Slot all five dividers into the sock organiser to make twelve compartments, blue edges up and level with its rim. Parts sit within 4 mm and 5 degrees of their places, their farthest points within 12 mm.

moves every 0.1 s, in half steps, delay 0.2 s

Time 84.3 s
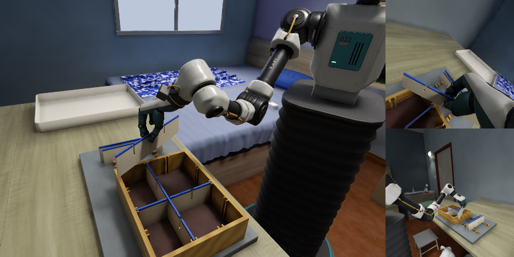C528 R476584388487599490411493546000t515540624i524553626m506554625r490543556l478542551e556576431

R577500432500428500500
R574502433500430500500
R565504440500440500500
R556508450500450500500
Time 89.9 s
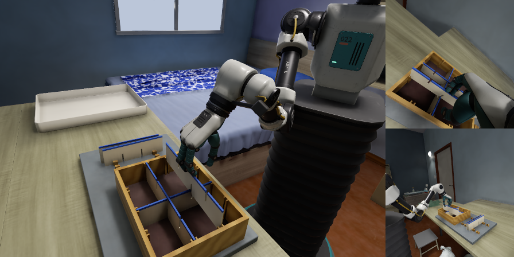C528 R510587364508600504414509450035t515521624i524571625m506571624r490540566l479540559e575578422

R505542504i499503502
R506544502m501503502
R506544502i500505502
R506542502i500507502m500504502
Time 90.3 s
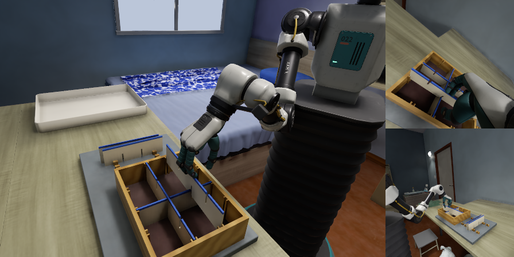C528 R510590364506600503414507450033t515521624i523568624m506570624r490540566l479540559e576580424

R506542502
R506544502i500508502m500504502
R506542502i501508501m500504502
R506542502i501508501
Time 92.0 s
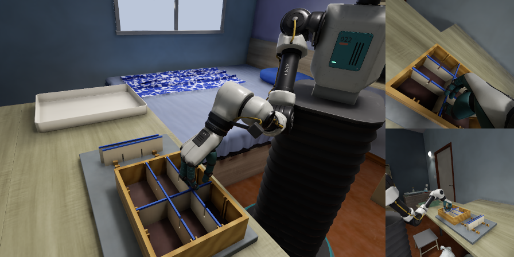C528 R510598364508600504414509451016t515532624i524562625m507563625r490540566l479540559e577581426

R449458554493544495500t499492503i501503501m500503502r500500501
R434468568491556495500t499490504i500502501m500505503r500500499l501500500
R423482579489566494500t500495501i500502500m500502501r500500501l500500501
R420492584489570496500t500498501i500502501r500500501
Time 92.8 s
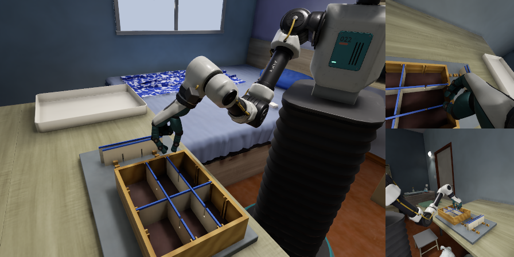C528 R484589390510598483404513523011t515534624i523560626m506560625r490540566l479539560e552579441

R421510587488572504500
R425518580489568507500
R438524569491560507500
R450522557494550506500
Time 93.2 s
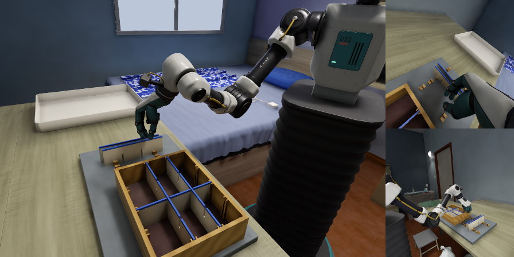C528 R468590406498596473424516563011t515534624i523560626m506560625r490540566l479539560e543577450

R468516537496534505500
R482508521499520504500
R494502511499508502500
hold
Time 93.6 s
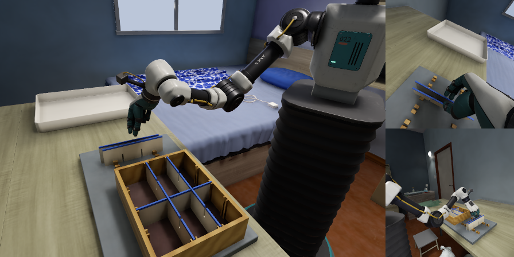C528 R456596418484594471451518586011t515534624i523560626m506560625r490540566l479539560e538574455

hold
hold
hold
R499504502
R497512508
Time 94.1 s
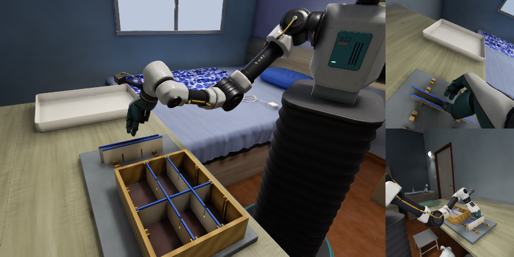C528 R454596420482594472454518587011t515534624i523560626m506560625r490540566l479539560e537573456

R499520508
R503524503
R503520499
R502514501
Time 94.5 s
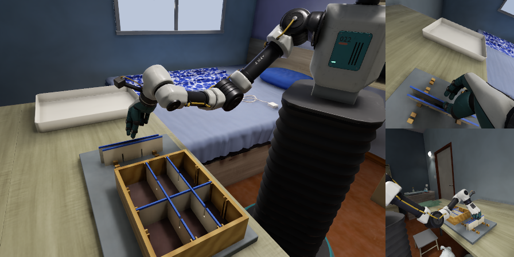C528 R454600421482594472454518587011t515534624i523560626m506560625r490540566l479539560e537574457

R501510503
R500508506
R499508508
R499510508
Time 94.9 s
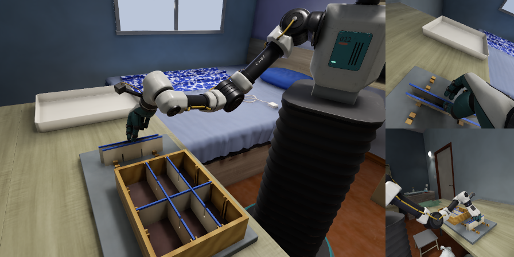C528 R453604421482594472454518587011t515534624i523560626m506560625r490540566l479539560e538575457

R500512506
R501510504
R501506503
hold
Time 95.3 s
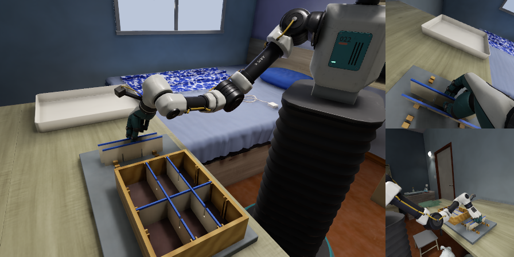C528 R453607422482594472454518587011t515534624i523560626m506560625r490540566l479539560e539575459

hold
hold
Rt500505500i500494500m500495500
hold
Rt500505500i500494500m500495500
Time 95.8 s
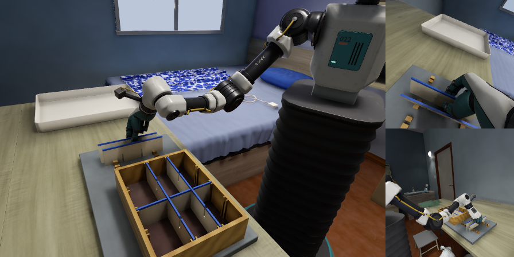C528 R453608423482594472454518587011t515534624i523560626m506560625r490540566l479539560e539576459

Rt500504500i500494499m500495500
R504490501t500501500i500498500m500499500
R504478501t501507497i499496498m500498498r500500499l500500499
R503458499509500505500t501515494i498494497m500495496r500500497l500500497
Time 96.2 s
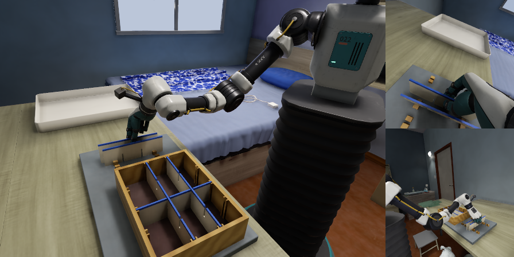C528 R453608423482594472454518587001t515538625i524554626m506554626r490540566l479539560e539576459

R503434497524498515500t502518493i498492497m500493496l501500497
R506420494531496519500i498492497r500500497
R506416496526496516500m499493497r500500497l501501497
R503426497516498508500
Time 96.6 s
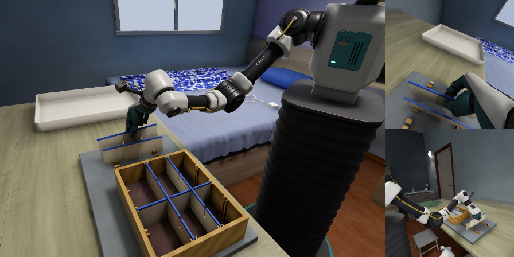C528 R453599423477596482453505588000t515540624i523554626m507554625r490540564l479539557e539575456

R502444501507500505500r500500497
R503468503r500500497l500500498
R504482501
Rr500501497l500500498
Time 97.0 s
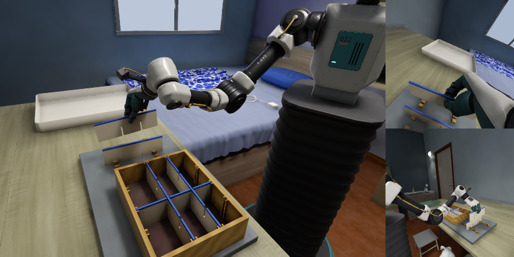C528 R453585423471595491452493587000t515540624i523553626m506554625r491540560l479540554e538572450

R503496499
hold
R506496496r499501499l500501499
R513494488
R526492469
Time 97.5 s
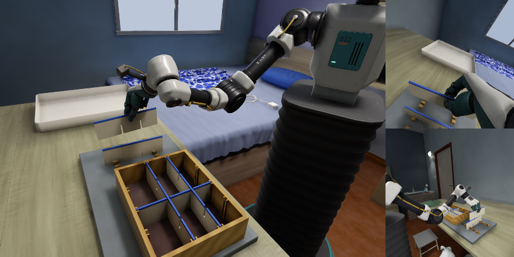C528 R453585422471595491452493587000t515540624i523553626m506554625r491541557l479540552e538572449

R543492445499500502500r500501499l500501499
R557492427
R566494415497502501500
R570496408497502503500
